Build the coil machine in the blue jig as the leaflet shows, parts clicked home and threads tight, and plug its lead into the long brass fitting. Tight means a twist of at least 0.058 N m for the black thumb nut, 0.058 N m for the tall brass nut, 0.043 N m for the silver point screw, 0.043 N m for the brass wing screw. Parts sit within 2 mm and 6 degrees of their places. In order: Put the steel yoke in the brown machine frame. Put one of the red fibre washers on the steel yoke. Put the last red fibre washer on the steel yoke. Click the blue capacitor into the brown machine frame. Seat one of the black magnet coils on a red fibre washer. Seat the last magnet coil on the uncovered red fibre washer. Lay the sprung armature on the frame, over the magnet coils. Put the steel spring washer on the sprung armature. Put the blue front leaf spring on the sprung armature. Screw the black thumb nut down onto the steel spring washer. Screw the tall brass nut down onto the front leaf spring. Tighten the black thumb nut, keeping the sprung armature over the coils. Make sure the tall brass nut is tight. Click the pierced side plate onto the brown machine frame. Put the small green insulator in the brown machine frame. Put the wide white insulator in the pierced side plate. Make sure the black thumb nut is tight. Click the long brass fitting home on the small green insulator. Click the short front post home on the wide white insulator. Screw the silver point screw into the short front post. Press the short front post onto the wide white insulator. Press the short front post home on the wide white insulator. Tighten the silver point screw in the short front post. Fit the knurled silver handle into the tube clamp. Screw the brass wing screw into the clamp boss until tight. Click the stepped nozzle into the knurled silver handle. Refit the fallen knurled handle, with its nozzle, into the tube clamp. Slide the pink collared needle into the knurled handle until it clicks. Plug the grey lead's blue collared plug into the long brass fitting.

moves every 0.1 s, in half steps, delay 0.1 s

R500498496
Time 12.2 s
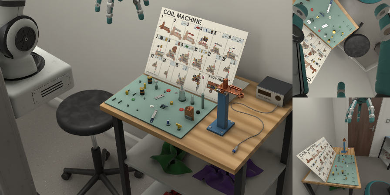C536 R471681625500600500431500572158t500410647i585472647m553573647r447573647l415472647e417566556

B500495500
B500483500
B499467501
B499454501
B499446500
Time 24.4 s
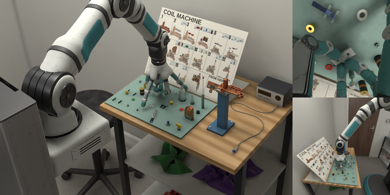C536 R499785646500600500451500587014t500484632i599468640m508512632r492513632l400467640e465652582

R561418446i496502502
R570420437
R574424433
R576428433500502500500i497501502m500493496
R576430431500512500500i496501502
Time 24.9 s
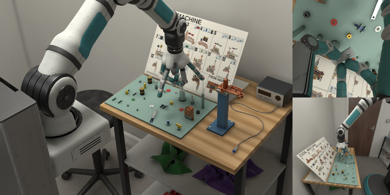C536 R519763629500600501451499587014t500484632i594470643m508512632r492513632l401468641e471633567

R578432431498524500500
R578434429498540500500
R580434431500552500500
R578432429500562500500
R578432429498566500500
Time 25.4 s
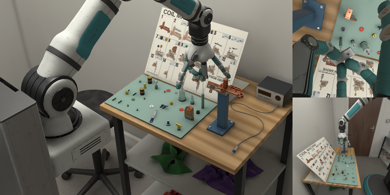C536 R540745611500600501489499599014t500484632i590471645m508512632r492512632l401468641e477625554

R575432427498568500500
R573432425500568500500
R569436419500566500500
R563450420500560500500
R544504439498550500500i499500500m501493496r500494497
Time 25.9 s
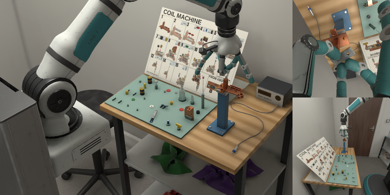C536 R559729590500600501548500588014t500484632i590471645m508512632r492512632l401468641e481621542

R524556462498538500500
R509568483500524498500
R502548494500512498500
R498522498
hold
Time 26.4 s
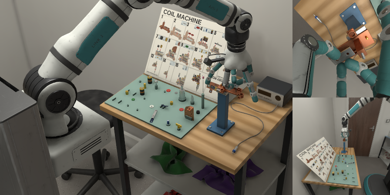C536 R562741585500600500565500576014t500484632i589471645m508512632r492512632l401468641e486625542

hold
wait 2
R498500500m502493497r499494497
hold
hold
R498498498
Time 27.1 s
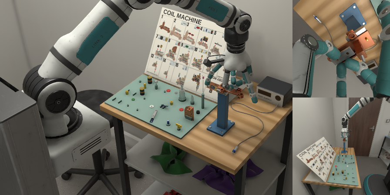C536 R562741586500600500565500576014t500484633i589471645m508512632r492512632l401468641e486626542

hold
hold
R500502502500498500500
R504504504500494500500
R502504504
R500500500t500508494m502493497r498495498
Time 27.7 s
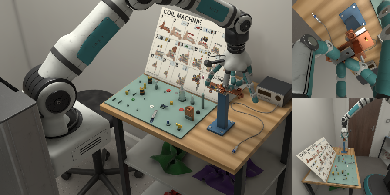C536 R563742586500600500563500578014t500484633i589471645m508512632r492512632l401468641e486627543

hold
hold
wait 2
R498498496500504500500
R498500494500506500500
hold
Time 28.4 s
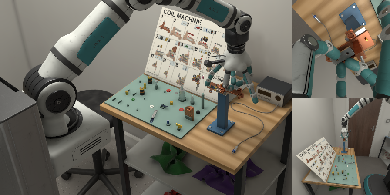C536 R562742586500600500564500577014t500484633i589471645m509512632r492512632l401468641e486627543

R500498496
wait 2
R498500500
R498500500500498500500
R498502500
R500502500
